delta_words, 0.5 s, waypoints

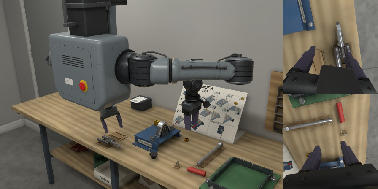R 220 609 1252, 0 100 0, -66 0 -75, 52. L -183 727 1476, 25 94 -22, -88 13 -46, 80. Base. Camera 818, -1 34 94, 100 3 0

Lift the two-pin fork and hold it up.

R right 0 L left 37 down 18 near 16 tipnear 8 ccw 21 tipleft 3 B500500500
